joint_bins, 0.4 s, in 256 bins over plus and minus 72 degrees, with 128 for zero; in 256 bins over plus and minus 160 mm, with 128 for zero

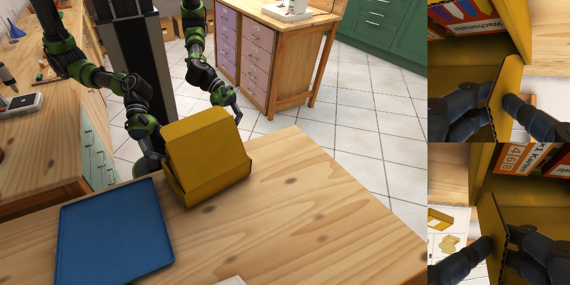R joints -35 -15 108 -59 -57 -43, 513 -31 928, 75 40 -54, -47 88 0, 0, tips 0 -12 145, 12 6 146, -12 3 144. L joints -18 -28 114 -64 -51 -34, 475 182 920, 85 -20 -49, 23 97 0, 0, tips 0 11 145, 12 -8 146, -12 -5 144. Torso joints 698. Base. Camera 993 -71 1407, -68 26 -69, 39 92 -5

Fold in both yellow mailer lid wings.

131 124 121 118 142 142 0 128 127 129 128 127 127 128 128 128 132 126 118 114 140 145 0 128 128 128 128 128 128 128 128 128 128 128 128 128
